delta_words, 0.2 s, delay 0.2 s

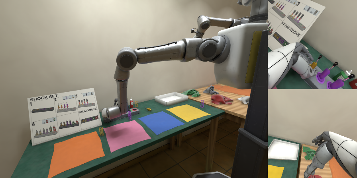R 531 -16 1131, 0 100 0, -6 0 100, 104, tips 9 -10 133, 25 112 135, 7 113 135, -11 113 131. L -201 417 894, 25 51 83, 96 -5 -26, 18, tips 15 -26 134, 16 -75 135, 7 -47 79, -11 -43 71. Base. Camera 482, -1 25 97, 100 6 0

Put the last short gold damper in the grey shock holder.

R right 0 tipaway 0 L left 4 up 15 near 14 close 1t500500500i500500499m500500500r500500500
